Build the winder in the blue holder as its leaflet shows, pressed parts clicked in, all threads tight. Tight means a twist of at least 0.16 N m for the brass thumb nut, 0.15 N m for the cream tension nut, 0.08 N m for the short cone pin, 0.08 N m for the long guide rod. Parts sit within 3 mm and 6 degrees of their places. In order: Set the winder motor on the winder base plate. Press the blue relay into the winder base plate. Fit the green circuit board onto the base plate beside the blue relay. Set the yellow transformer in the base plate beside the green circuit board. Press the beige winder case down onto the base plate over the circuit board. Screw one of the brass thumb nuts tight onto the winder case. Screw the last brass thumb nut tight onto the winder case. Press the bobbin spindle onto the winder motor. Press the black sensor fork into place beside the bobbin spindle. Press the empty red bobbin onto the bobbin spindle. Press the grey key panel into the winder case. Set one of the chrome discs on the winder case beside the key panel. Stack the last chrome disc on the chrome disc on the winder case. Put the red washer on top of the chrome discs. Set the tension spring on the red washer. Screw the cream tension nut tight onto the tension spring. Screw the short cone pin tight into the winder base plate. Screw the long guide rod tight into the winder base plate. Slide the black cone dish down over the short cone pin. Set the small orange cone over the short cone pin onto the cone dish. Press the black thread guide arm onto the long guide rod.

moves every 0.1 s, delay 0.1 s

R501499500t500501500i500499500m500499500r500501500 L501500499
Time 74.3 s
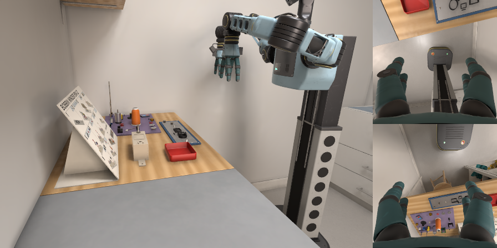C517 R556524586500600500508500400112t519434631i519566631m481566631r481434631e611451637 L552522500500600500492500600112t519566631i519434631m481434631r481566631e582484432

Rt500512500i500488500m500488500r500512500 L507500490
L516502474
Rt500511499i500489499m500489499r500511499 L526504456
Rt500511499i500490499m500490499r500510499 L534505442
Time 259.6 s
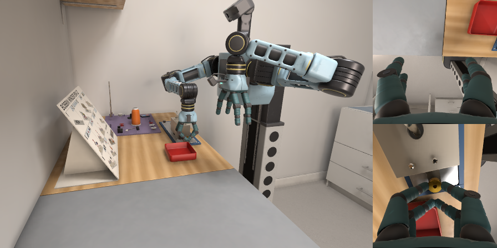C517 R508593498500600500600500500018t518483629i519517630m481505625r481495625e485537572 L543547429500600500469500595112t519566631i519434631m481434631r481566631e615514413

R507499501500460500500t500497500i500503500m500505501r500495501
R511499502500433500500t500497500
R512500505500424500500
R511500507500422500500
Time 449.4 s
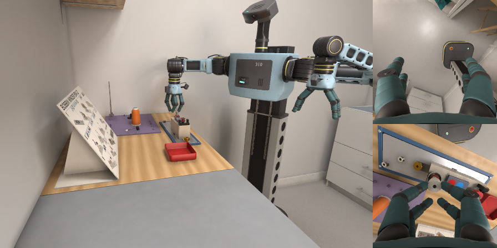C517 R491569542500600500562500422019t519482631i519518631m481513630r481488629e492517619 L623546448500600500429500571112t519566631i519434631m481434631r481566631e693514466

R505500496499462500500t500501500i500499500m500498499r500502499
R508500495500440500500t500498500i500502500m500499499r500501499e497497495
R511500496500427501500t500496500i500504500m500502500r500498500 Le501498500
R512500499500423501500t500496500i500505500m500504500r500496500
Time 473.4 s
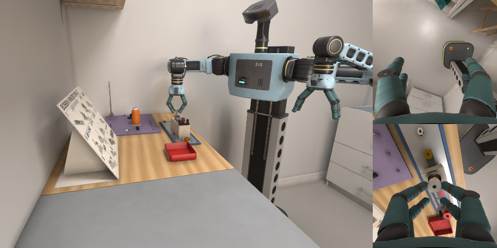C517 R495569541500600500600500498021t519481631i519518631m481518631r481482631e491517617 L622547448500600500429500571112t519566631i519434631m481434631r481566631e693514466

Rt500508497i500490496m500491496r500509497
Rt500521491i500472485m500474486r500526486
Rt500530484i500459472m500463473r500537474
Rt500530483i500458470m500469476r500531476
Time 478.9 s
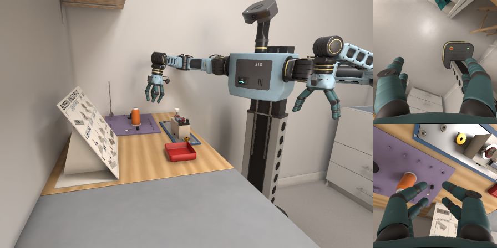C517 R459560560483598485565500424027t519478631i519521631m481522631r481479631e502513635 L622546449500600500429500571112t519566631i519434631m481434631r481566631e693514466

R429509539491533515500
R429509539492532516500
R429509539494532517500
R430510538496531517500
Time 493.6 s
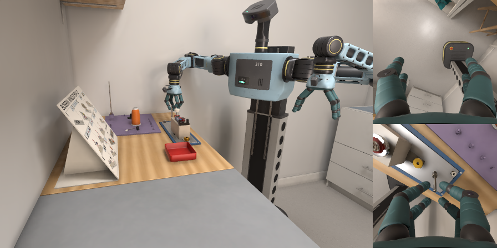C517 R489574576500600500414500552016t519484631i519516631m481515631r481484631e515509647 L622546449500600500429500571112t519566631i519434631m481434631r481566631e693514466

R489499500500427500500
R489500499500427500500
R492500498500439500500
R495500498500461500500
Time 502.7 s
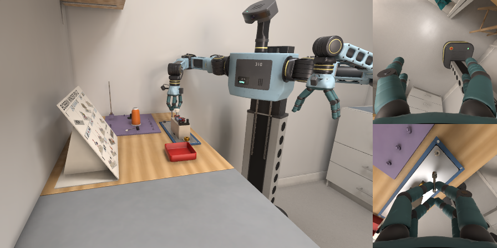C517 R490575570500600500557500582000t518491630i519508631m481505630r481494630e510511644 L622546449500600500429500571112t519566631i519434631m481434631r481566631e693514466

R490499493499578501500
R489499495499578501500
R488499498500578500500
R488499500500578500500
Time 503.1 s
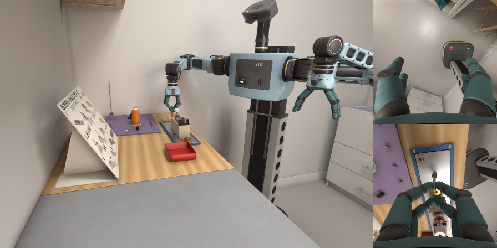C517 R488575568500600500598500519000t518491630i519508631m481505630r481494630e508512641 L622546449500600500429500571112t519566631i519434631m481434631r481566631e693514466

R489499503500578500500
R489499506500578501500e501501503
R491499509499578501500e505501505
R493499510499574501500
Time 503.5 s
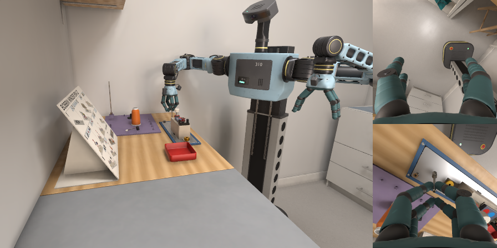C517 R484575569500600500570500429000t518491630i519507631m481505630r481494630e507512641 L622546449500600500429500571112t519566631i519434631m481434631r481566631e693514466

R495499508499554500500
R497499505500530500500
Rt500508497i500482491
hold
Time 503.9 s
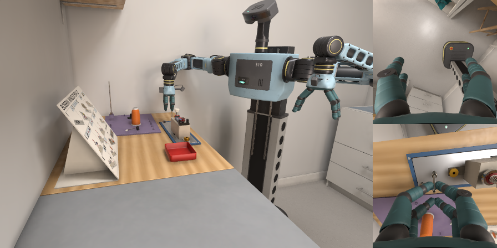C517 R482574571500600500519500402000t518491630i519507631m481505630r481494630e509512643 L623546448500600500429500571112t519566631i519434631m481434631r481566631e693515466

R500499501
hold
R501500500500486500500t500505498i500491496m500493497r500507497
R502500496500463499500t500501500i500501500m500501500r500501500
R504500494500440499500t500498500i500502500m500502500r500498500
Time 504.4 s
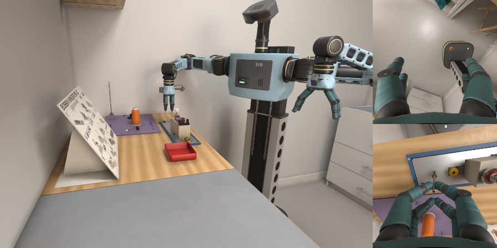C517 R482574571499600500520500402001t518490631i519507631m481505630r481494630e509512643 L623547448500600500429500571112t519566631i519434631m481434631r481566631e693515466

R507500493500427499500t500496500i500504500m500504500r500496500
R509500493500423500500t500495500r500496500
R512500495500422500500t500498500
R513499497500422501500i500504500m500504500r500497500
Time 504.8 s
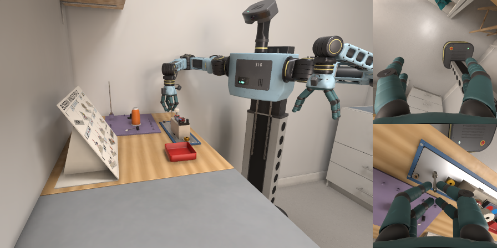C517 R484575569501600500580499440009t518486631i519511632m481509630r481490631e507512641 L622547448500600500429500571112t519566631i519434631m481434631r481566631e693515466

R513499500500422500500m500504500r500497500
R513499503500422500500m500504500r500497500
R512500506500422500500t500499500e505500507
R510500508500422500500r500498500
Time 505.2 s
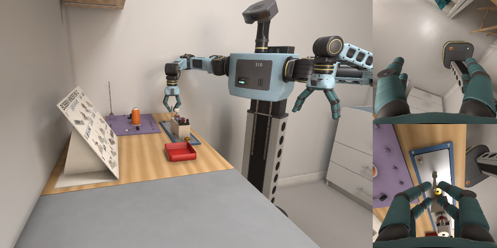C517 R488575568500600500597500524012t518486631i519515632m481513630r481487631e507512641 L622547448500600500429500571112t519566631i519434631m481434631r481566631e693515466

R508499510500422500500
R507499511500422500500
R505500513500422499500
R502500513500422499500m500501500
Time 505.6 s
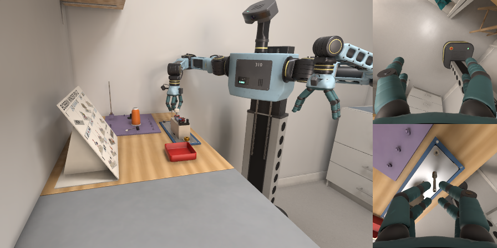C517 R490574571500600500543500590014t518485631i519515632m481514630r481485631e510511644 L622546448500600500429500571112t519566631i519434631m481434631r481566631e693514466

R498500513500422500500e510499509
R495499512499422500500
R493499511499422500500
R492500509500422500500
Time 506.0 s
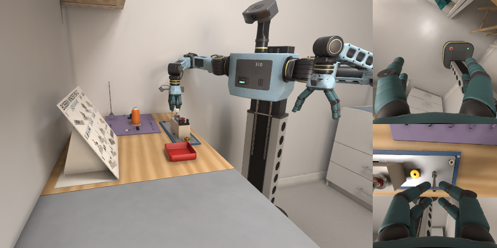C517 R490575574500600500457500590014t518485631i519515632m481515630r481485631e514510647 L622546448500600500429500571112t519566631i519434631m481434631r481566631e693514466

R490500507500422500500
R489500504500422500500
R489499501500422500500
R489499499500422500500t500504500i500494499m500496500r500504500e495505497
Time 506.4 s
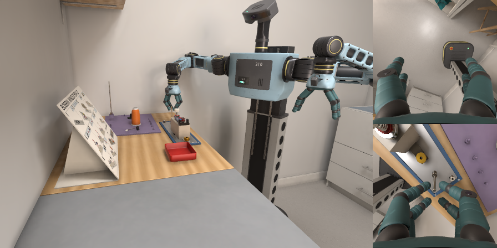C517 R487575577500600500403500524014t518485631i519515632m481515630r481485631e515509647 L622546448500600500429500571112t519566631i519434631m481434631r481566631e693514466

R489499496500422500500
R493500497500448500500t500504500i500494499r500504500
R500500500500495500500t500504500i500495500m500496500r500504500
R507500504500540501500t500504500i500496500r500504500
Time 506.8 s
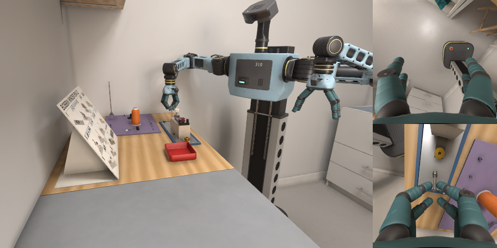C517 R484574576501600500417501444005t518489631i519510631m481512630r481489631e513510646 L622546449500600500429500571112t519566631i519434631m481434631r481566631e693514466

R511499505500566501500t500499500i500501500m500496500r500504500
R513500503500575501500m500496501r500504501
R513500500500577500500r500504501
R512500498500578500500t500501500i500498499m500500499r500501500e501503502
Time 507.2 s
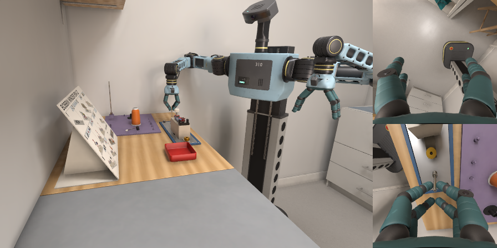C517 R486574577500600500400500496005t518489631i519511631m481508631r481493631e515509647 L623546449500600500429500571112t519566631i519434631m481434631r481566631e693514466

R511499495500578500500t500505498i500491497m500494497r500506496
R510499493500579500500t500509497i500485494m500488494r500512493
R508500491500578500500t500511495i500483492m500485492r500515491
R506500489499578500500i500485493
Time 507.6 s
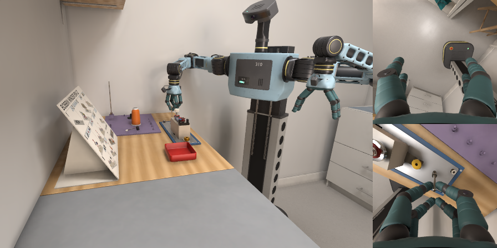C517 R490575576500600501433500574002t518490631i519508631m481507631r481495630e514510647 L622546449500600500429500571112t519566631i519434631m481434631r481566631e693514466

R503499488500578500500r500514493
R501499488500579500500
R498499489500578500500
R495499490500578501500
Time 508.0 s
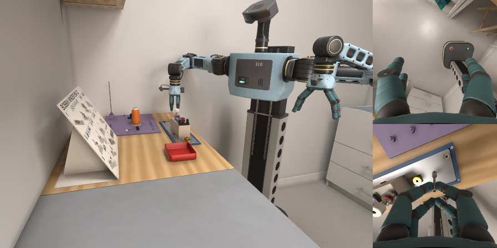C517 R491575572500600500515500599001t518491630i519508631m481506630r481495630e511511645 L623546449500600500429500571112t519566631i519434631m481434631r481566631e693514466

R493499491500578501500
R491499493500578501500
R490499495500578500500
R489499498500578500500
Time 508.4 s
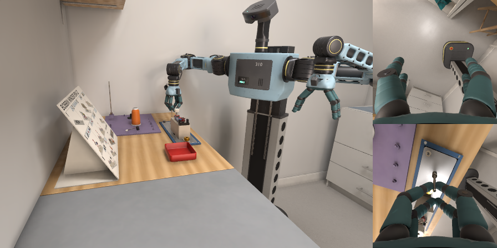C517 R489575568500600500586500551001t518491630i519508631m481506630r481495630e508511642 L622547448500600500429500571112t519566631i519434631m481434631r481566631e693514466

R488499501500578500500e497503498
R489499504500578501500e499503500
R489499506500578501500e501503502
R491499509500578500500
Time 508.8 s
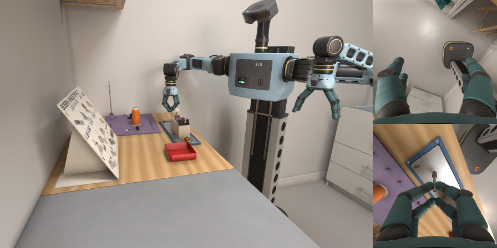C517 R485575568500600500594500466001t518491630i519508631m481506630r481495630e507512641 L622547448500600500429500571112t519566631i519434631m481434631r481566631e693514466

R492499511500578500500
R495499510500565500500
R497499507500542500500
hold
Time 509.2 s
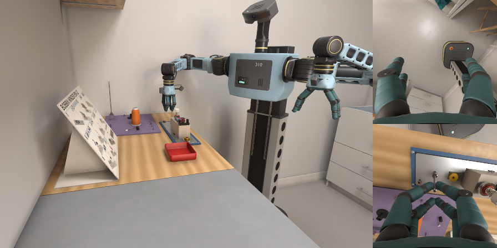C517 R482575571500600500535500406001t518491630i519508631m481506630r481495630e508512642 L622546448500600500429500571112t519566631i519434631m481434631r481566631e693514466

Rt501509496i499484492
hold
R501499501
R501499501500495500500t500507497i500488494m500490495r500511495
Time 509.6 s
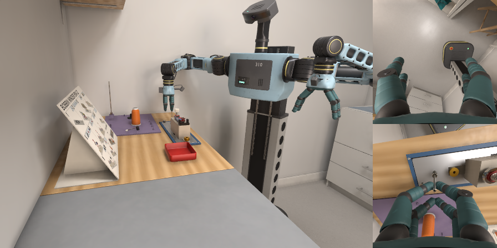C517 R482575571500600500518500402001t519491630i519508631m481506630r481495630e509512643 L622547448500600500429500571112t519566631i519434631m481434631r481566631e693514466

R503499498500475500500t500502499i500496498m500496498r500504498
R505499494500451500500t500499500i500501500m500501500r500499500
R508499492501432500500t500497500i500503500m500503500r500497500
R510499492500424500500t500495500i500504500m500504500r500496500
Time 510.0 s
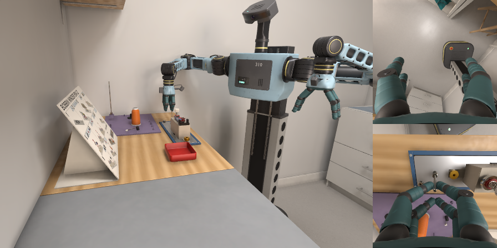C517 R482575571500600500539500408003t519491630i519510631m481507630r481494631e508512642 L622546448500600500429500571112t519566631i519434631m481434631r481566631e693514466

R511499494500423500500
R512499496500422500500t500499500i500503500m500504500r500495500
R513500499500422500500t500500501m500504501r500495501
R513499501500422500500t500499501
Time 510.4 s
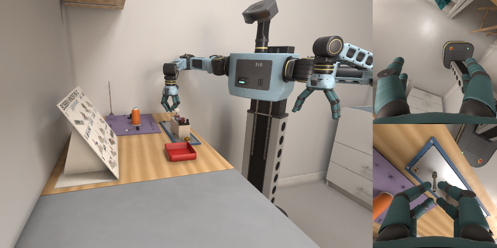C517 R485574568500600500595500470011t519486630i519513631m481511630r481490631e507512641 L622547448500600500429500571112t519566631i519434631m481434631r481566631e693514466

R512500504500422500500e504500506
R511499507500422500500m500502500r500498500e507499507
R510500509500422500500e509499510
R508500511500422500500e510498510
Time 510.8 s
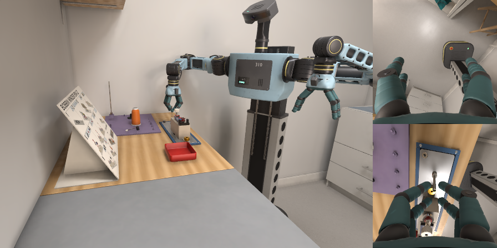C517 R489574568500600501589500545012t519486631i519514631m481514631r481486631e508512642 L622547448500600500429500571112t519566631i519434631m481434631r481566631e693514466

R505500512500422500500
R503499513500422499500
R500499513500422499500
R498499513500422500500
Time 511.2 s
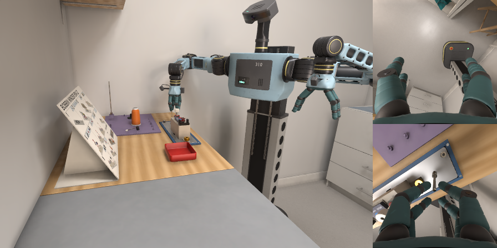C517 R491574572500600500510500599013t519485631i519514631m481515631r481485631e512511645 L622546448500600500429500571112t519566631i519434631m481434631r481566631e693514466

R495500511500422500500
R493500510500422500500e506499505
R490500508500422500500e503502502
R489499506500422500500
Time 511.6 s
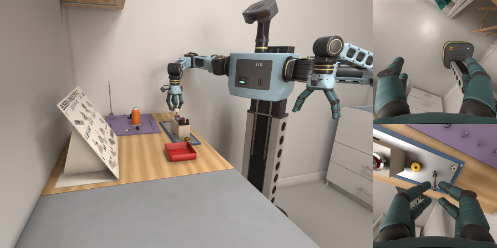C517 R490574576500600500430500571013t519485631i519514631m481515631r481485631e515509647 L623546448500600500429500571112t519566631i519434631m481434631r481566631e693514466

R488499503500422500500
R489500500500422500500t500505500i500495500m500495500r500505500
R489500497500422500500
R491500496500430500500t500505500i500495500r500505500
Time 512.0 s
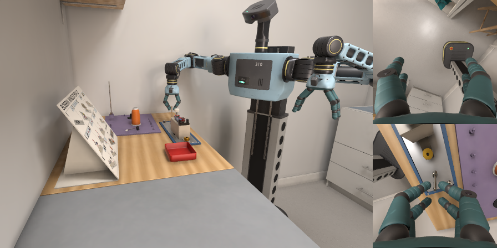C517 R486574577500600500400500491011t519486631i519514631m481514631r481486631e515510647 L622546449500600500429500571112t519566631i519434631m481434631r481566631e693514466

R496499499500471500500t500505500i500495500m500495500r500505500
R503499502500518501500t500505500i500499500m500495500r500505500e502502502
R509499504500556501500t500500499m500495500r500505500
R512500504500573501500t500503499i500496499m500499500r500501500
